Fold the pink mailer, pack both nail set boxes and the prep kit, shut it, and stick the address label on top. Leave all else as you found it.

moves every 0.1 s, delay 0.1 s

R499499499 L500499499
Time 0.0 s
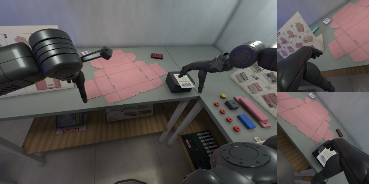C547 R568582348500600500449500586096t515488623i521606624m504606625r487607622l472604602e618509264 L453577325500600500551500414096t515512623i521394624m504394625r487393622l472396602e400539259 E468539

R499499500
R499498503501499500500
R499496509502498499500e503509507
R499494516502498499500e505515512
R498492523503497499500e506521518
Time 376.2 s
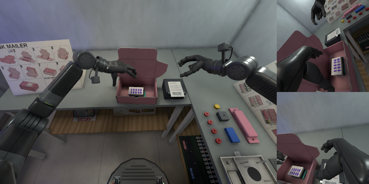C551 R553590358425565512515500599066t515506625i524587625m507587625r490541566l479540559e628566262 L482607357520597514407523470096t515513622i521394624m504393625r488393622l472395602e403592290 E500550

Lt500499501i502500500m502500500r502564470l505552499
Li502500500r502554450l507562471
Li501500500r503526454l505541452
Ll502514463
Ll500500483
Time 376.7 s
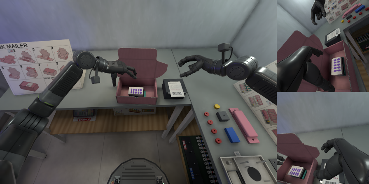C551 R553590358425565512515500599066t515506625i524587625m507587625r490541566l479540559e628566262 L482607357520597514407523470096t515512623i523396625m506393625r490460573l479462569e403592290 E500550

Lr500500495l500499495
hold
hold
hold
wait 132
R497499506500500501500t500504500i500495500m499495500 L484497498493490494500t500491501i500505500m500506500
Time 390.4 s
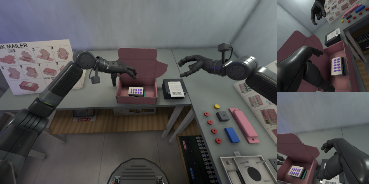C551 R553590358425565512515500599066t515506625i524587625m507587625r490541566l479540559e628566262 L482607357520597514407523471096t515512623i523396625m506393625r490460566l478461560e403592290 E500550

R495499512t500510500i500490500m499489500e494502512 L469494497486480487500t500485501i500511500m500512500
R493498514t500511500i500488500m500488500 L462494497484476485500t500485501i500510500m500513500
R494497514t499511500i500488500m500488500 L462494496484476484500t500487500i500507499m501513500
R495499514t499510500i500495500m500495500 L464493498484476484500t500487500i501507499m501513500
R495499514t500503500i500494500m500495500 L466491502483476485500t500486500i500511500m500512500e480497480
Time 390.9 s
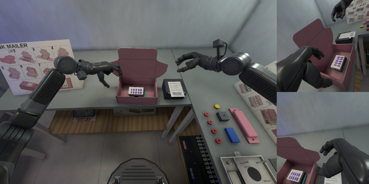C551 R551590365424564512515500599039t515518625i524573626m506573625r490541566l479540559e625568267 L467604355540592500432530433070t515494624i523408626m506410625r490460566l478461560e394594280 E500550

R495499515t500503500i500497500 L468486511483476485500t500487500i500511500m500512500
R495499515t500502500m500498500 L470481519484476485500t500490500i500512500m500512500
R495499515500500500500t501508498i499496499m500497499r500500498l500500499 L471477526484476485500t500493500i500512500m500511500
R495499514t500502500i500499500m500499500r500499500l500499500 L472476529484477485500t500499500i500507500m500505500
R496499514 L476477532484477485500t500498500i500505500m500504500
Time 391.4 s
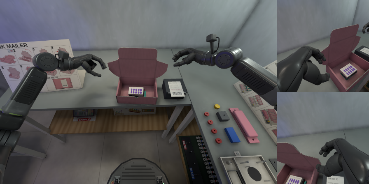C551 R549590374424564511515500599027t515526624i523568625m506568625r490541565l479540559e620570275 L451595365565576497476516404035t515477624i524427625m506428625r490460566l478461560e387592275 E500550

R496499513m500501501r500500501l500500501 L483481534485479486500t500497500l501500499
R497499508t500499500i500501500 L501493535491486491500t501487497i499506498m500506498r500499498l501500498
R499499502500500500500 L516504534496493497500t500498500i500502500m500501500r500499500l501500500
L517505521499498500500t500503500l500500501
R501498499 Li501498501m500497501r500500501l500500501
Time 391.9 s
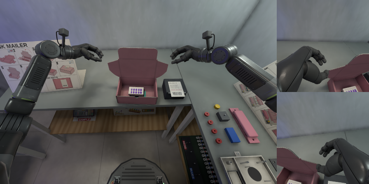C552 R547590378424564511515500599030t515524624i524569625m506569626r490540566l478539560e616571279 L451590383577564502503499400023t516471624i523432625m506433624r490459565l479461559e395588285 E500550

hold
hold
hold
L500500500
R501500499
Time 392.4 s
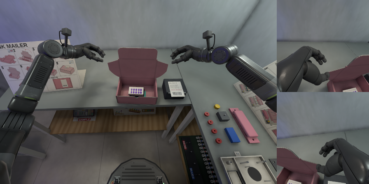C551 R548590378424564511515500599030t515524624i524569625m506569626r490540566l478539560e617571279 L451590384576565502503500400030t515476624i524431625m506430625r490460566l479461560e396588287 E500550

R501500499
hold
hold
hold
R493504500 L506505499
R486510501 L513510499
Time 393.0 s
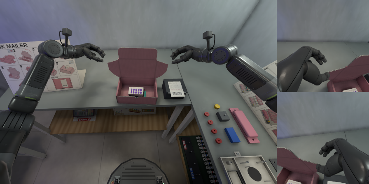C551 R548590378424564511515500599030t515524624i524569625m506569626r490540566l478539560e616571279 L451590384576565502503500400030t515476624i524431625m506430625r490460566l479461560e396588287 E500550

R483513501 L517513499
R484512500 L516512499
R483512500 L516512499
R484511500 L514511499
R490507500 L509507499
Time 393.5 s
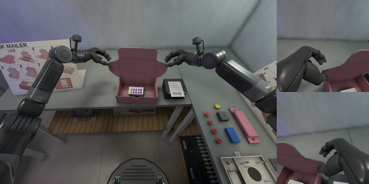C551 R540597379424564511515500599030t515524624i524569625m506569626r490540566l478539560e613575282 L459597384576565502503500400031t515476624i524431625m506430625r490460566l479461560e400592287 E500550

hold
Re501497501
hold
hold
hold
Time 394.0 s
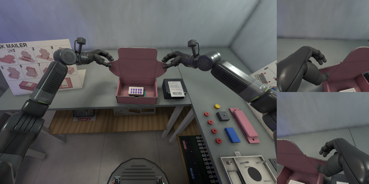C552 R537599380424564511515500599030t515524624i524569625m506569626r490540566l478539560e612575283 L462599384576565502503500400031t515476624i524431625m506430625r490460566l479461560e401593287 E500550

hold
L500499499
L500500499
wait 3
Rt500505500i500495500m500494500 Lt500496500i500505500m500504500
hold
Rt500505500i500495500m500494500 Lt500496500i500505500m500504500
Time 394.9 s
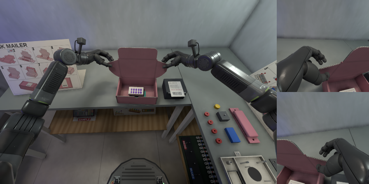C552 R537599380424564511515500599028t515525624i524568625m506568626r490540566l478539560e612575283 L462599384576565502503500400029t515475624i524432625m506431625r490460566l479461560e401593287 E500550

Rt500505500i500495500m500494500 Lt500496500i500506500m500504500
Rt500504500i500495500m500494500 Li500505500m500504500
Rt500504500i500495500m500494500 Lt500497500i500506500m500504500
Rt500504500i500495500m500494500 Lt500497500i500506500m500505500
Rt500505500i500495500m500494500 Lt499497500i500506500m500505500
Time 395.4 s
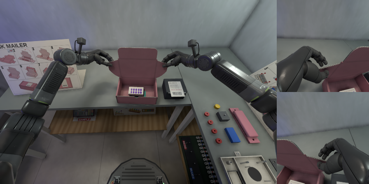C552 R537599380424564511515500599011t515532624i524560626m506558626r490540566l478539560e612575283 L462599384576565502503500400015t516470624i524440626m506438625r490460566l479461560e401593287 E500550

Rt500505500i500494500m500494500 Lt499497500i500506499m500505500
Rt500505500i500494500 Lt500496500i500505499m500505500
Rt500505498i499498499m500497498 Lt500496500m500505500
Rt501515494i498494497m499492495r500500497l501500498 Lt500496500m500505500
Rt503525489i497491495m499488492 Lt500498500i499499500m500504500
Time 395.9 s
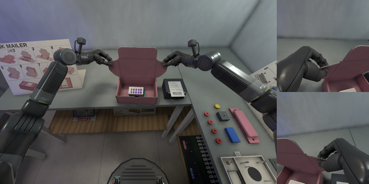C552 R537599380424564511515500599000t515537625i524552626m506552626r490540566l478539560e612575283 L462599384576565502503500400003t515465624i524448625m506446625r490460566l479461560e401593287 E500550

Rt503526488i498489495m498486492r500500497l501500497 Lt501491497i498504498m499503498r500500499l500500499
Rt503526488i498489495m498485492r500500497l501500497 Lt502481492i497510496m499507495r500500497l500500497
Rr500500497 Lt503474488i497513495m499511493
Rr500500497l500500498 Lr500500497l501500497
Rr500500497l500500498 Li496513494m499512493r500500497l501499497
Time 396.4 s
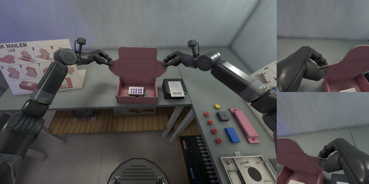C552 R537599380424564511515500599000t515539624i523551624m505552626r490540562l479539556e611575283 L462599384576565502503500400000t515461623i524449625m506448625r490460564l479461557e401593287 E500550

hold
Rr500501497l500501498 L500498499r500500497l500500498
Lr500500497l500500498
R500500497500505500500 L500499498500495500500
R499501495500513500500m501485491r500501498l500501498 L500500495500486500500t503476489r499499498l500499498
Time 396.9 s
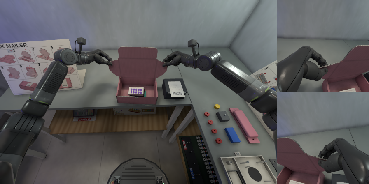C552 R537599380424564512516500599000t515539624i523551624m504551626r490541558l479540553e612575283 L462599384576565503504500400000t515461623i523449625m509448624r491460559l479460553e401593287 E500550

R499501492499519500500 L500500493500481500500
R499501492499522500500 L501500492500479500500
R498502493500523500500i497490496r499502499l500501500 L502501493500478500500m496512493r500499498l500499499
R497502493500523500500 L502501493500478500500
R497502492499523500500 L503501492500478500500
